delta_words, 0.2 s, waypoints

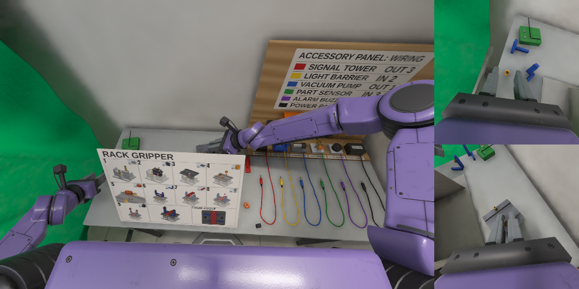R -17 597 371, -70 68 24, 32 0 95, 12. L -452 627 253, -6 68 73, 100 0 8, 34. Base. Head 1 58. Camera 1538, 0 84 54, 100 0 0

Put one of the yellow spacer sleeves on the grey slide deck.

R left 1 down 6 tipaway 0 close 12 L right 0 tipaway 0
